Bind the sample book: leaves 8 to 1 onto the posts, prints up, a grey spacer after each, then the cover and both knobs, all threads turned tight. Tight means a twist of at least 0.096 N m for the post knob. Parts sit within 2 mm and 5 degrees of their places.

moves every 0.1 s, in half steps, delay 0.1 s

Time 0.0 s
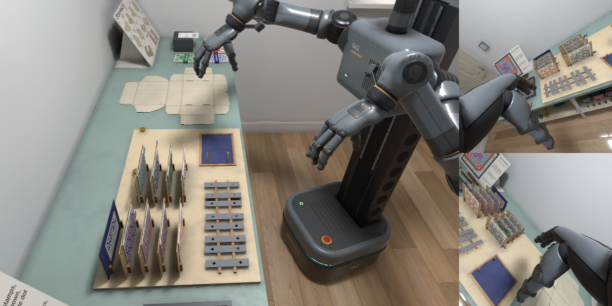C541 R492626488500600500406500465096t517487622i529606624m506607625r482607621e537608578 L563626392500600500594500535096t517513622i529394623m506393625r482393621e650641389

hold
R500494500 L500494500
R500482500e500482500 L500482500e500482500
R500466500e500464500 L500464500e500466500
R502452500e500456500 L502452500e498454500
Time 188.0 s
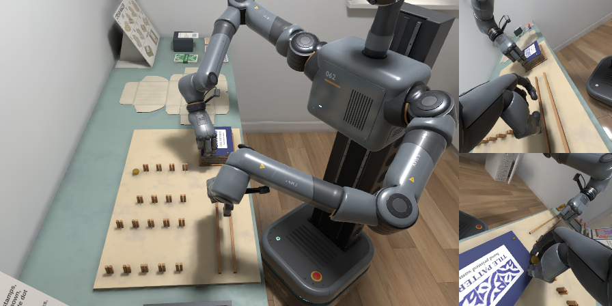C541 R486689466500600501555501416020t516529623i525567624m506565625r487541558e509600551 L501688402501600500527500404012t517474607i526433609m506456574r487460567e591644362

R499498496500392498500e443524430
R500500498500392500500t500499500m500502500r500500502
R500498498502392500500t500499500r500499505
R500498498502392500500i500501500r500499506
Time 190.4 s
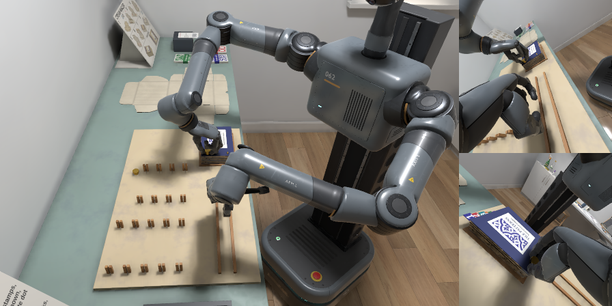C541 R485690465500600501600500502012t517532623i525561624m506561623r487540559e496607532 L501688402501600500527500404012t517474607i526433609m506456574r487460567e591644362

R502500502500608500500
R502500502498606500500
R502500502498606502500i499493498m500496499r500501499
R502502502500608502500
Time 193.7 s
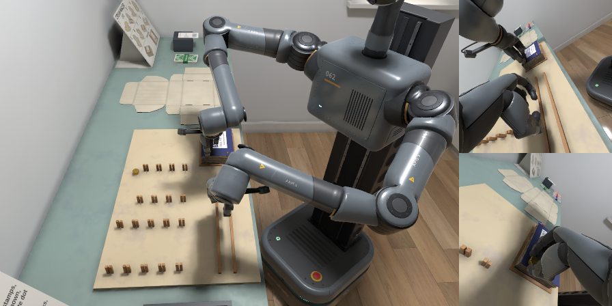C541 R485689465500600502498498600015t517531624i525563625m506562625r487540566e491609520 L501688402501600500527500404012t517474607i526433609m506456574r487460567e591644362

R500502502498572500500t501509497i500496498m500496498r500500497
R498500502500598500500t501508498i500497499m500497499r500500497
R498500502500606500500t501508498i500496499m500496499r500500497
R500500502500606500500t502510498i500495499r500500497e506498525
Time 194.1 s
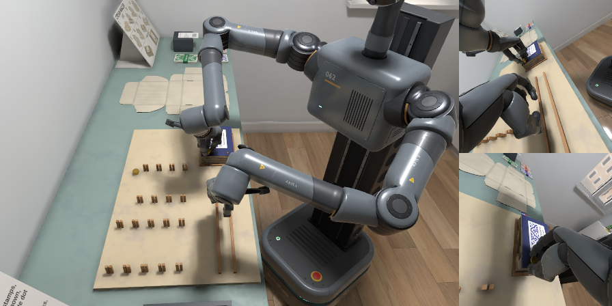C541 R485689465499600501559499581013t516532623i525562624m506561624r487540563e492610521 L501688402501600500527500404012t517474607i526433609m506456574r487460567e591644362

R500500502500608500500r500500497
R500500502498608500500t502509498i500496499r500500497
R502500502498608500500t501507498m500497499e521482556
R502502502498608500500t501506498i500497499m500498499r500501498
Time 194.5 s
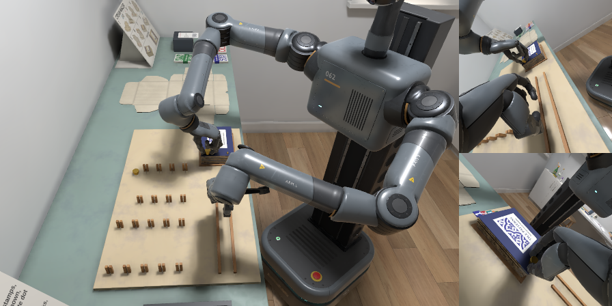C541 R485689465500600501599500512013t516532624i525562625m506561624r487540559e495607531 L501689402501600500527500404012t517474607i526433609m506456574r487460567e591644362

R502502502500608500500t501505498i500498499
R502500502500608500500t501505499r500502500
R502500502498608500500t501507498i500497499r500501501
R501502504498606502500t502509498i500495499m500496499r500501500
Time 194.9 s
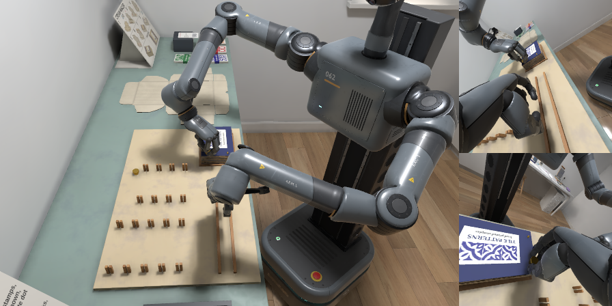C541 R485690465500600502569501428013t516532623i525562624m506561624r487542559e504603546 L501688402501600500527500404012t517474607i526433609m506456574r487460567e591644362

R501502504500606502500t502510497r500501499
R502502502498590500500t501505499i500497499m500498499r500500499
R502502500496556499500t500499500i500499500m500499500r500499500
R502500500t500498500i500501500m500501500
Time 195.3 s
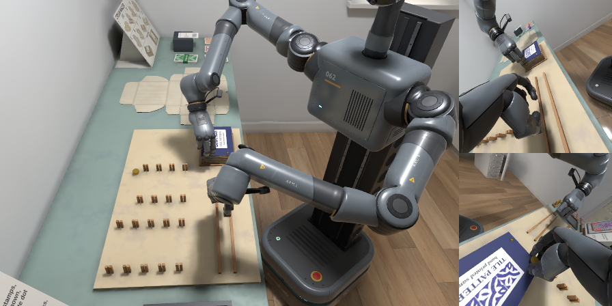C541 R486689465501600501523500403014t516532623i525563624m506562624r487542558e514598556 L501688402501600500527500404012t517474607i526433609m506456574r487460567e591644362

R502500500500496502500t500498500i500502500m500502500r500500501
R500500502502468502500t500498500i500502500m500502500
R498498502502430500500t500497500i500503500m500503500
R498498500500402500500t500496500i500503500m500503500e444520444
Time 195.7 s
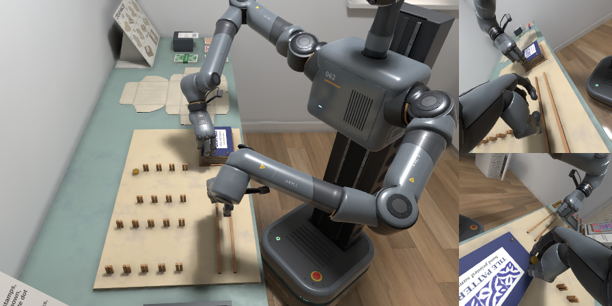C541 R486689466500600501555501416020t516528623i525566625m506565625r487542559e510600553 L501688402501600500527500404012t517474607i526433609m506456574r487460567e591644362

R501498496500392498500m500503499
R501498496500392500500i500500499
R500500498500392500500i500499500m500501500r500499504
R498500500502392500500i500500501r500499505e458520424
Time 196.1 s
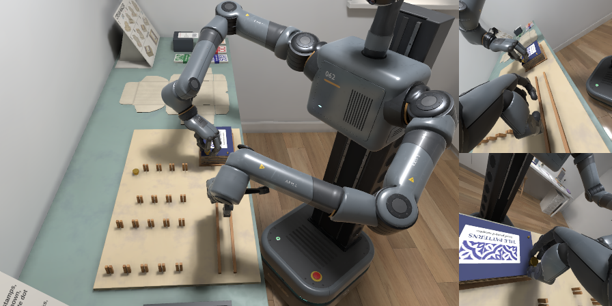C541 R486689465500600500598500482024t516526623i525567624m506568624r487541561e499606539 L501688402501600500527500404012t517474607i526433609m506456574r487460567e591644362

R498500498502392500500t501500500i500501500r500499505
R498500498502392500500i500501500r500499504
R500500498502392502500
R498500498502392502500e486504451
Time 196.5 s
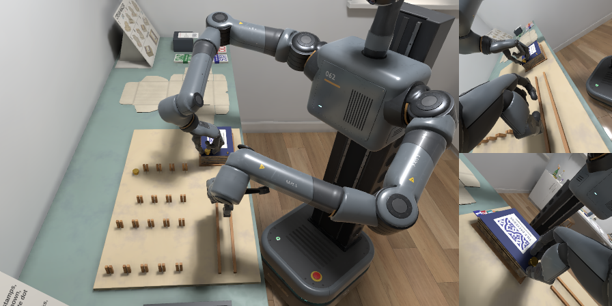C541 R485689465501600500580499560025t517526623i525568625m506568624r487540566e493609525 L501688402501600500527500404012t517474607i526433609m506456574r487460567e591644362

R500500498502392502500r500500501
R500498498502392502500
R500500498500392502500e498496488
R500502498500408502500t500505500i500495500m500495500
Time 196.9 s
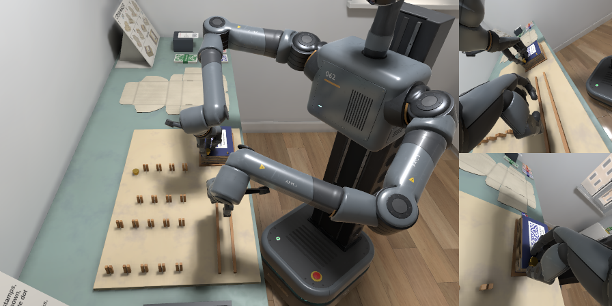C541 R485689465501600501513499599024t517526623i525568625m506567624r487540567e491609520 L501688402501600500527500404012t517474607i526433609m506456574r487460567e591644362

R502500500500444502500
R502498500500478502500i499495500m500495500
R500500500500502502500t500500499i500499500m500499500
R498500500500532502500t500504499i500498499m500499499r500500499
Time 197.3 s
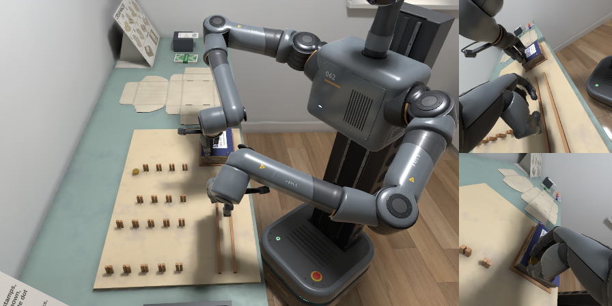C541 R485689465500600501498499600016t517530623i525563625m506562624r487540567e492609520 L501688402501600500527500404012t517474607i526433609m506456574r487460567e591644362

R498500500500572500500t501509497i500496498m500497498r500500497
R500500500500598500500t501508499i500497499
R500500502500606500500t501507498i500496499r500500497e502498511
R500500502500608500500t501508498m500497499r500500497
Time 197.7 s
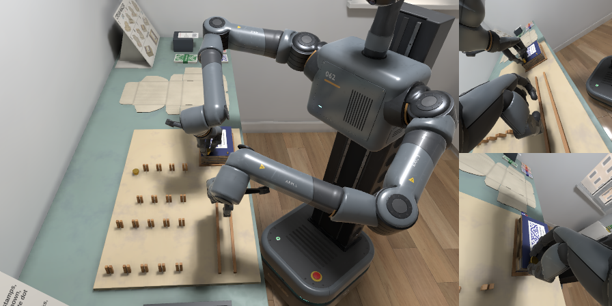C541 R485689465499600501559499580013t517532623i525562624m506562623r487540564e492609521 L501688402501600500527500404012t517474607i526433609m506456574r487460567e591644362

R502500502500608500500t502510497i500495499m500496499r500500497
R502500502498606500500t502511497i500494498r500500497
R502500502498606500500r500500497e521484556
R502502502500606500500i499493498m500495498
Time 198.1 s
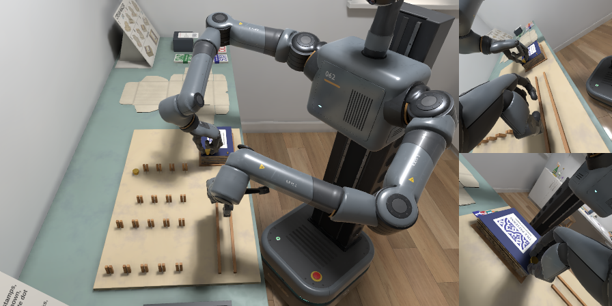C541 R485689465500600501599500511012t517533623i525561624m506561624r487540560e495608531 L501689402501600500527500404012t517474607i526433609m506456574r487460567e591644362

R502500502500606500500t502512497r500501498
R502500502498606500500
R502502502498606500500
R502502502498608500500r500501499
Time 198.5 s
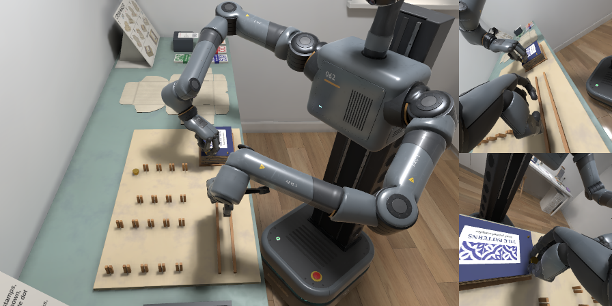C541 R486689466500600501577501436012t517533623i525561624m506561623r487541558e504603546 L501688402501600500527500404012t517474607i526433609m506456574r487460567e591644362

R502504502500608502500
R502502502500588502500t501506498i500497499m500498499
R502502500498552500500t500501500i500499500m500499500r500499501
R500502500498524500500t500499500i500501500m500501500
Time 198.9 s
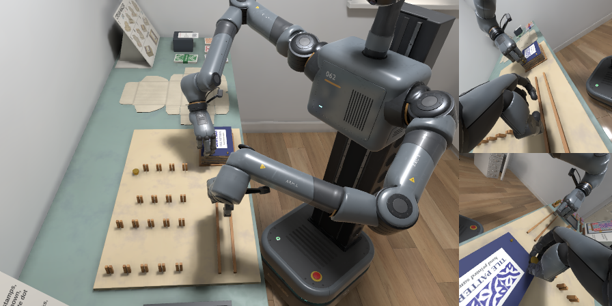C541 R486689465501600501521501402013t516532623i525562624m506562624r487541558e514598556 L501688402501600500527500404012t517474607i526433609m506456574r487460567e591644362

Rt500498500i500501500m500501500
Rt500498500i500502500m500502500
Rt500497500i500502500m500503500
Ri500503500
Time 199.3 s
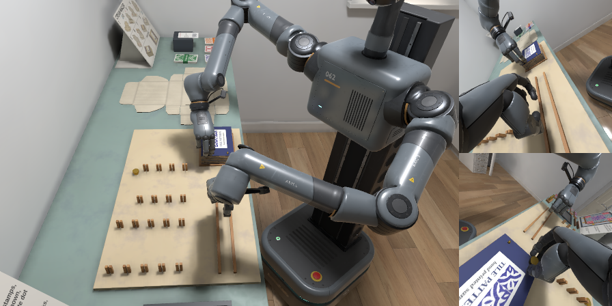C541 R486690466500600501520500402018t516530623i525564625m506564624r487541558e514598557 L501688402501600500527500404012t517474607i526433609m506456574r487460567e591644362

Rt501498500r500500501
R502500500500494500500t501498500m500501500r500499504
R502498500500486500500i500501500m500502500r500499506
R498498500500456502500t500498500r500500506
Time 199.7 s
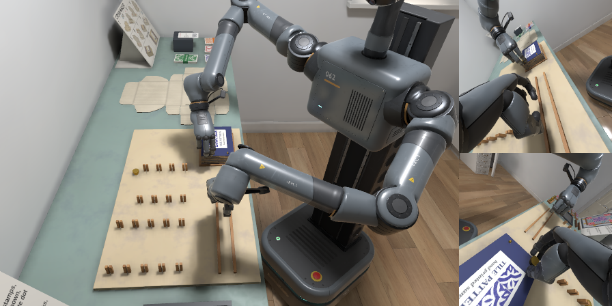C541 R486689466500600501529501404023t517527623i525567625m506567624r487540563e514598556 L501688402501600500527500404012t517474607i526433609m506456574r487460567e591644362

R498498500502418500500m500501501r500500504e453516456
R498498498500396498500
R499500496500392498500r500500501
R500500498500392500500r500500501e447530428
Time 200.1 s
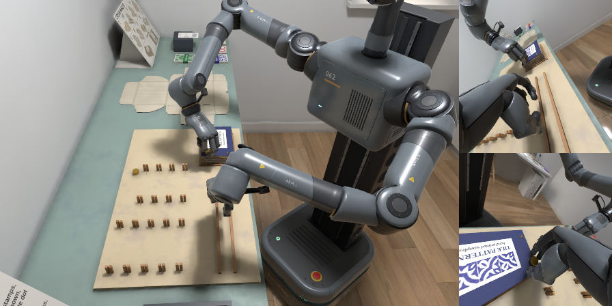C541 R486689466500600500581500442025t517526623i525567625m506567625r487540566e503603545 L501688402501600500527500404012t517474607i526433609m506456574r487460567e591644362

R500498498502392500500
R498500498502392500500e460522424
R498500498502392500500
R498500498502392500500
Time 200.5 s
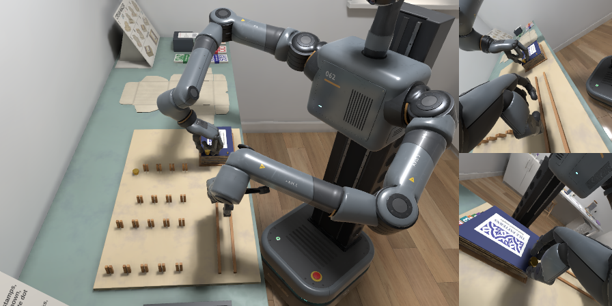C541 R485689465500600500596500529025t517526623i525567625m506567625r487540566e494608530 L501688402501600500527500404012t517474607i526433609m506456574r487460567e591644362

R500500500502392500500e482508446
R500500500502392502500
R500500498502392502500
R502500498502392502500e495500479
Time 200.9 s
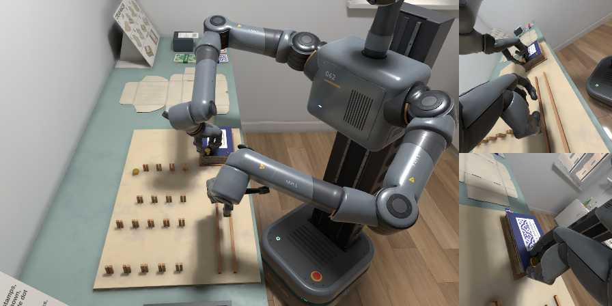C541 R485689465500600501553499585025t517526623i525567625m506567625r487540566e492610521 L501688402501600500527500404012t517474607i526433609m506456574r487460567e591644362

R502500498500394502500i500499500m500498500
R502500498500418500500t500504500i500495500m500495500
R502500500502454500500m500495500
R500502500502486502500t500504500i500495500m500495500
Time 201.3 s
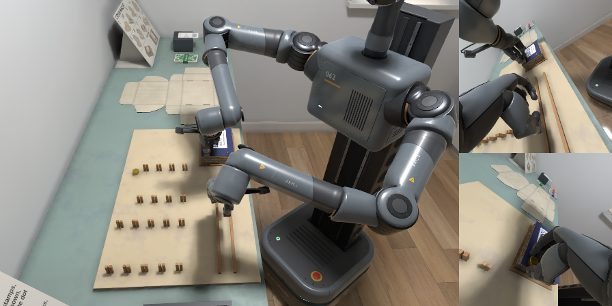C541 R485689465500600501496499600017t517529623i525563625m506562625r487540566e492609520 L501688402501600500527500404012t517474607i526433609m506456574r487460567e591644362

R500502500500508502500t500503500
R500500500500542500500t500503501i500499500
R498500500500576500500t500502500i500498500m500498499e499496494
R498502500500594500500t501508498i500496499m500495498r500500498
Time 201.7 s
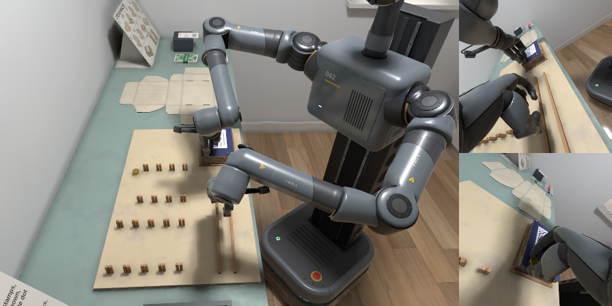C541 R485689465500600501535499594014t516530624i525562625m506561625r487540566e491609520 L501688402501600500527500404012t517474607i526433609m506456574r487460567e591644362

R500500500500598500500t502509497i500494498r500500497
R500500502500598500500t501506498i500496498m500496498r500500497
R500500502498598500500t501504499i500497499r500500497
R500500502498598500500r500500497e513488543
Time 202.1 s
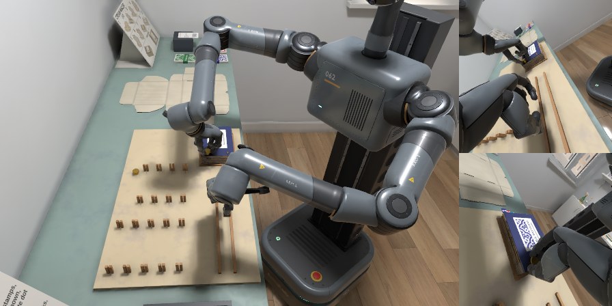C541 R485689465500600501585499553013t515531623i525561624m506561624r487540563e493610525 L501688402501600500527500404012t517474607i526433609m506456574r487460567e591644362

R500500500500598500500t503506498r500500497
R500500502500600500500t503507498i500497499r500500497
R500500502498598500500
R500500502498598500500t502508498i500496499m500496499r500501498
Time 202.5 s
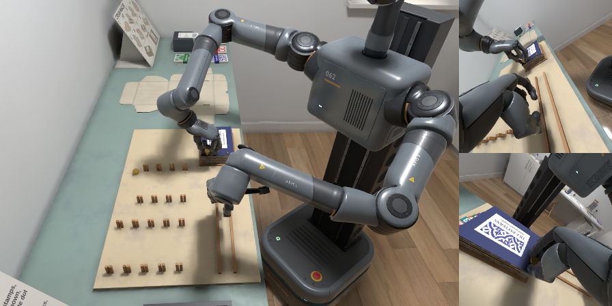C541 R485690465500600502598500481013t516531623i525561624m506561624r487540559e497607537 L501688402501600500527500404012t517474607i526433609m506456574r487460567e591644362

R500500502498598500500t503509497i500495498m500495498r500501498
R500502502500598502500
R500502502500598502500t502508498i500496499r500501499
R500500502498574502500t501503499i500498500m500497499
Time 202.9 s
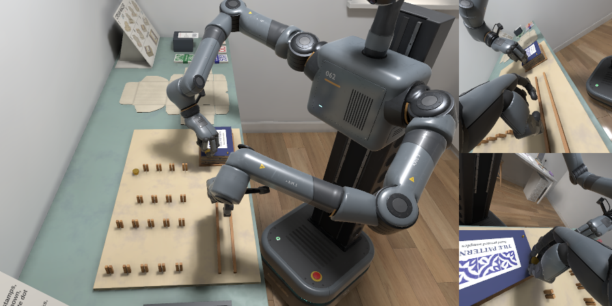C541 R486690466501600502559501419012t516532622i525560624m506561625r487541557e507601550 L501688402501600500527500404012t517474607i526433609m506456574r487460567e591644363

R498500500498540502500t500499500i500501500m500499500r500500501
R498502500498518500500t500498500i500501500m500501500r500499501
Rt500498500i500502500
R500502502500500502500t500498500i500502500m500502500
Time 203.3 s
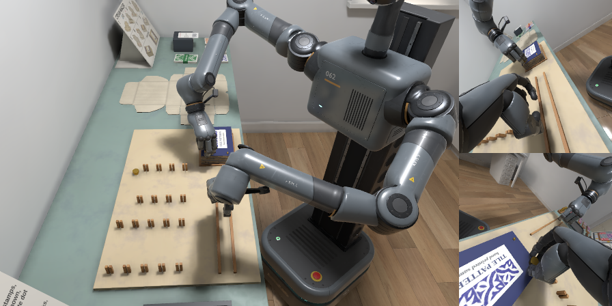C541 R486690465501600500542500409016t516530623i525563624m506563625r487541558e511599553 L501688402501600500527500404012t517474607i526433609m506456574r487460567e591644362

Rt500497500i500503500m500503500
Rt500499500i500503500
hold
R500498500500494500500t500499501m500502500r500500503
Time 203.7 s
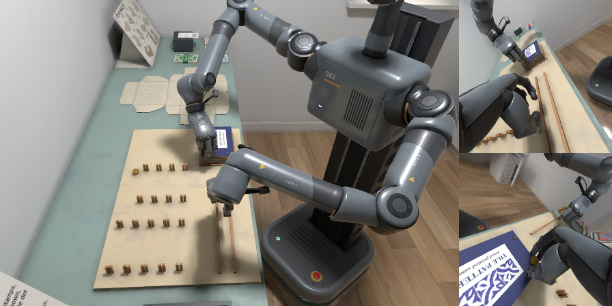C541 R486690466500600500542500409021t516528623i525566624m506566625r487541558e511599554 L501688402501600500527500404012t517474607i526433609m506456574r487460567e591644362

R502496498500484500500t501499501i500501500r500499505
R500496498500460500500t501499501r500499506e478506476
R500498498502432500500t501499500i500501500r500500505
R498500498502418500500
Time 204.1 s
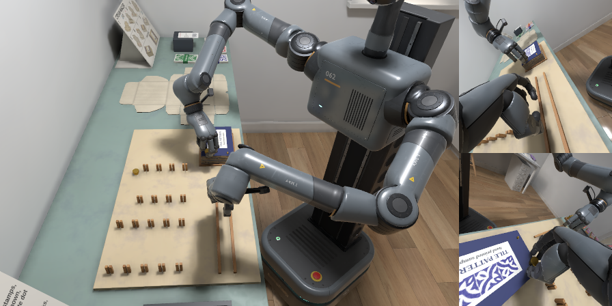C541 R486689466500600501573501431024t517527623i525567624m506567625r487540565e506601549 L501688402501600500527500404012t517474607i526433609m506456574r487460567e591644362

R498502500500414500500
R500500500500412500500r500500501e459518439
R500500500502414500500t500501500m500498500
R500500498502436500500t500504500i500496500m500494500
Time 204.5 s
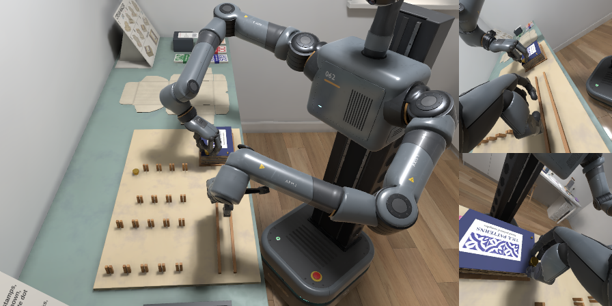C541 R485689465500600500599500487023t517527623i525567624m506566625r487540566e498605537 L501688402501600500527500404012t517474607i526433609m506456574r487460567e591644362

R500502498502466498500
R500502500502484500500t500504500i500496500m500494499
R502502502500490500500t500504500i500496500m500494499
R502500500500496500500i500496500m500499500
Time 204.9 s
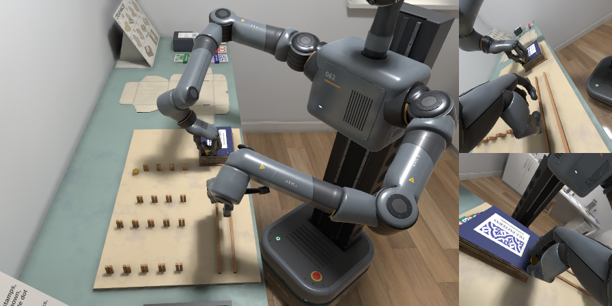C541 R486690465500600500600500500014t517530624i525562625m506560625r487540566e496607533 L501688402501600500527500404012t517474607i526433609m506456574r487460567e591644362

R500500500502504500500t500499500i500495500
R500502500500510500500t500503499i500499500m500498499
R500502502500512500500t501514496i500495498m500492497r500500498
R500500502500532500500t502523492i499490496m500488495r500500497
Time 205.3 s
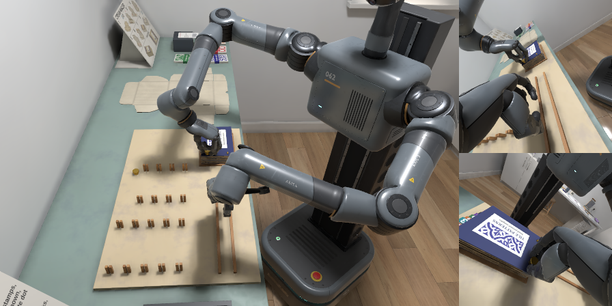C541 R486690465500600501600500491012t516531623i525561624m506560625r487540565e496607534 L501688402501600500527500404012t517474607i526433609m506456574r487460567e591644362

R500500502500560500500t503524492i499489496m500488495
R500500502500578502500t504526491i499489496m500486494r500500497
R502500502500588502500t506527490i499488496m500485493r500500497
R502500502500588500500t508526489m500484492r500500497
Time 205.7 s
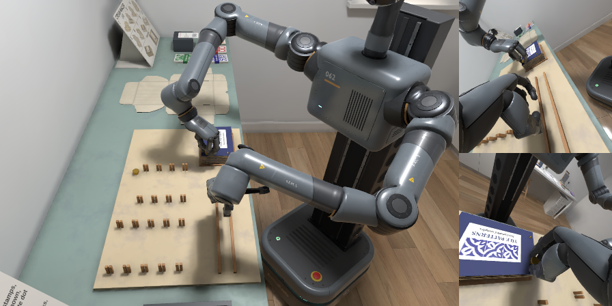C541 R486690466500600501577501437010t511533623i525559624m506561625r487540561e503604545 L501688402501600500527500404012t517474607i526433609m506456574r487460567e591644362

R500500502498582500500t510527489i499490496r500500497
R500500500498558500500
Rt512526489r500501497
R498500500500506500500
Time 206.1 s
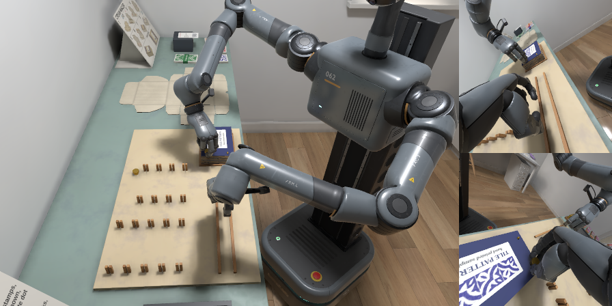C541 R486690466500600501553500415010t513533623i524558624m506562625r487541558e509600552 L501688402501600500527500404012t517474607i526433609m506456574r487460567e591644362

hold
Rt509523492i499492497m500483492r500501499
R498500500500496500500t504511497i500497499m500492497
R496500499500490500500t499500500i500501500m500500501r500500501
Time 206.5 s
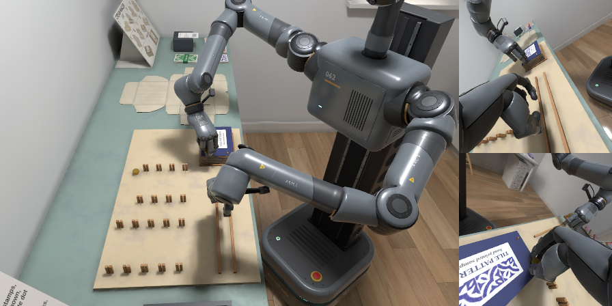C541 R486690466500600501555500416011t514532623i525558624m506562626r487542557e509600552 L501688402501600500527500404012t517474607i526433609m506456574r487460567e591644362

R496500499500484500500t500499500m500501500r500499501
R498498500500482502500t500499500i500501500m500501500
R498500500500482502500t500498500i500502500m500502499e490496486
R498498500500482500500t500497500i500503500m500504500
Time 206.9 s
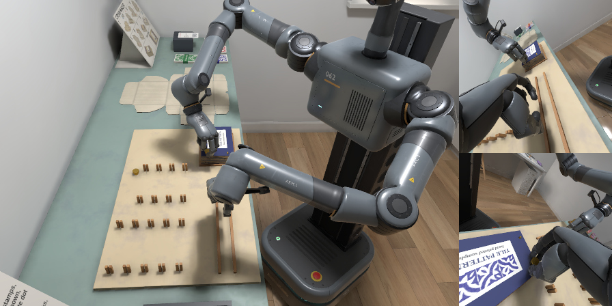C541 R486689466500600501564501423016t513530623i525561624m506564626r487541558e507601550 L501688402501600500527500404012t517474607i526433609m506456574r487460567e591644362

R500498498500488500500t501493500i501508500m500507499r500499504
R500500500t503495500i501509500m500505499r500499506
Ri500505500m500502499r500499506
Rr500500505
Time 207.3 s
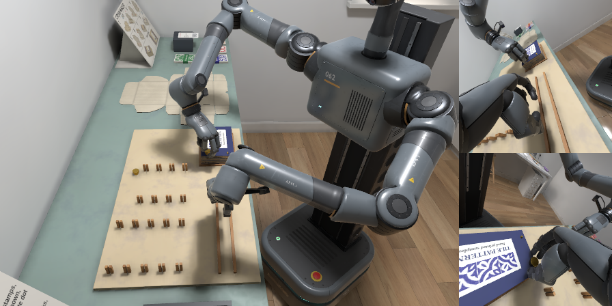C541 R486689466500600500568500427028t516525623i526569624m506570625r487540564e506601548 L501688402501600500527500404012t517474607i526433609m506456574r487460567e591644362

Rm500499500
Rt501500501
R500500500500498500500t501501501i500498501m500498500
R500500498500490500500t501503500i500500501m500498499
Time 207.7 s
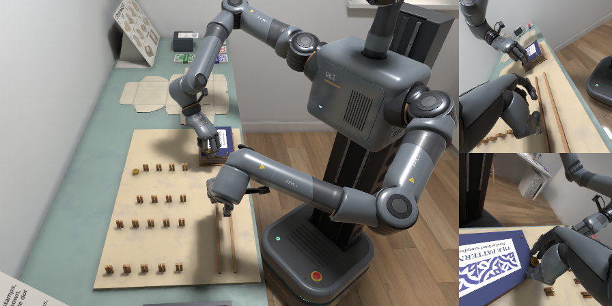C541 R486689466500600500569501428027t517525624i525568625m506568625r487540566e506601548 L501688402501600500527500404012t517474607i526433609m506456574r487460567e591644362

R498500498500474498500t500501500m500499500
R498500498500446498500i500499500
R500500498500422500500
R500500498500414500500
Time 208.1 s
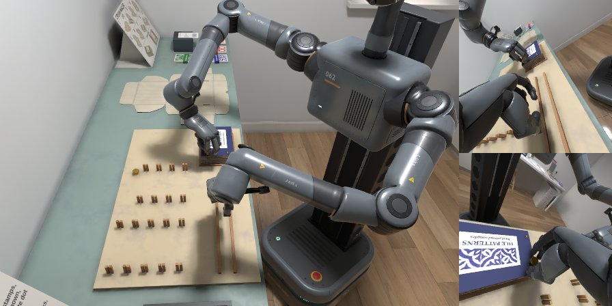C541 R486689465500600500594500465025t517526624i525568625m506568625r487540566e501604541 L501688402501600500527500404012t517474607i526433609m506456574r487460567e591644362

R500500498502422500500t500504500i500495500m500496500
R500502498502450500500t500505500i499494500m500495500
R500504500500476500500t500505500i499494500m500495500
R502502500500488500500t500505500i499494500m500495500
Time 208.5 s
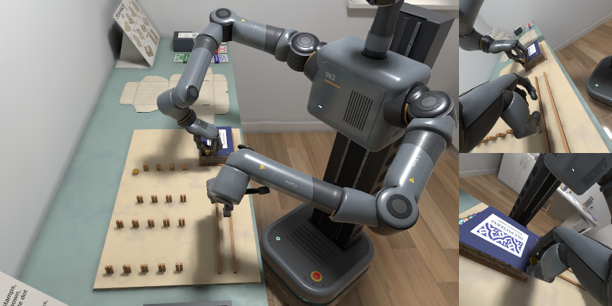C541 R485690465501600501600499496017t517530624i525563625m506563625r487540566e496608534 L501688402501600500527500404012t517474607i526433609m506456574r487460567e591644362

Rt500499500i500499500m500495500
R500500500m500495500
R500500500500506500500t500504499i500496499m500499499
R500500500500510500500t501515496i499490497m500495497r500500499
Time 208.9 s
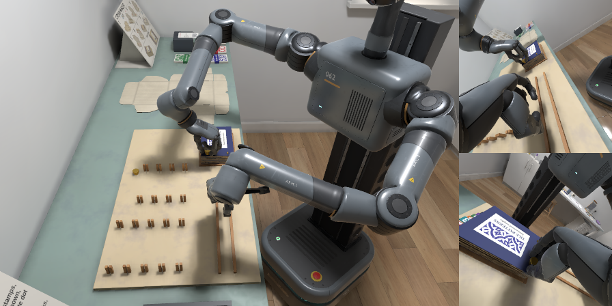C541 R486690465501600501600499496014t516530624i525561625m506560625r487540566e496608534 L501688402501600500527500404012t517474607i526433609m506456574r487460567e591644362

R500500500500524500500t502523493i499487496m500491496r500500497
R500500502500560502500m500491496e520484538
R502500502500594502500t504522493i499488496m500491496r500500497
R502500502500606500500t506524492i499487495m500490495r500500497
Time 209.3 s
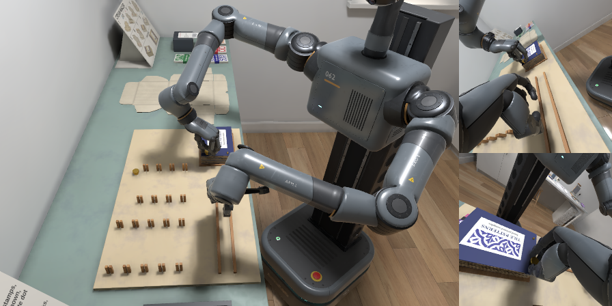C541 R486690466500600501590501456011t512532623i525558625m506560625r487540563e501604542 L501688402501600500527500404012t517474607i526433609m506456574r487460567e591644362

R500500500500594500500t509526490i499487495m500487494r500500497
R498500500498556500500t511529489i499488495m500485493r500500497
Rt511528489m500483492r500500497
R497500495i499490496r500501498
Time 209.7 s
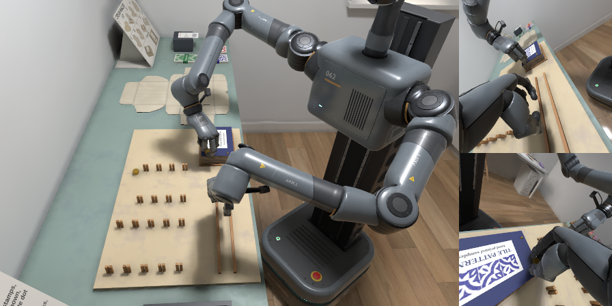C541 R487690466501600501562500422009t514533623i524555624m506562625r487540559e507601550 L501688402501600500527500404012t517474607i526433609m506456574r487460567e591644362

Rm500482491r500501498 L500502498
hold
hold
R497500495500494500500t505516495i500495498m500490496r500501500 L498500498
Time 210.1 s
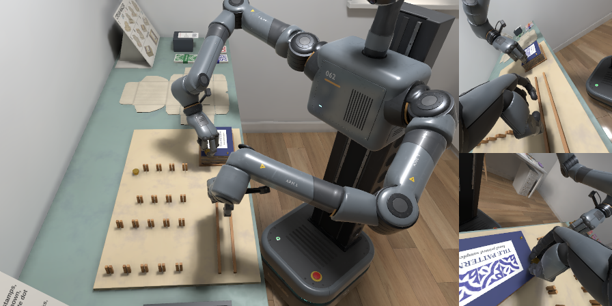C541 R487690466501600501563500422009t514533623i524555624m506562625r487541557e507601550 L501688402501600500527500404012t517474607i526433609m506456574r487460567e591644362

R496498497500486500500t500502500i500499500m500499500r500500501
R496498497500482500500t500499500i500501500m500501500
R496498497500482502500t500499500i500501500m500501500
R496498497500482502500t500499500i500502500m500502500 L500500502
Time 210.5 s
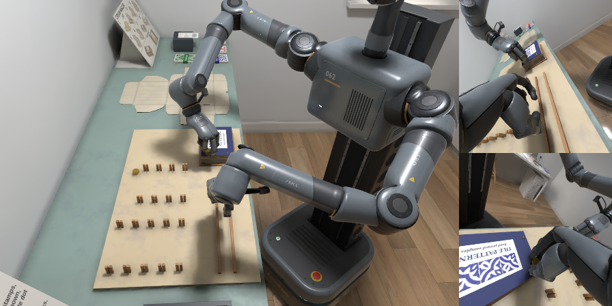C541 R486689466500600501572500431014t514530624i524558625m506564625r487541558e505602548 L501688402501600500527500404012t517474607i526433609m506456574r487460567e591644362

R496498497500482500500t500498500i500502500m500503500
Rt500493499i501511499m500507499r500499503
R498500498500496500500t502493499i501512499m500504499r500499505
Rt502496500i501510500r500499506
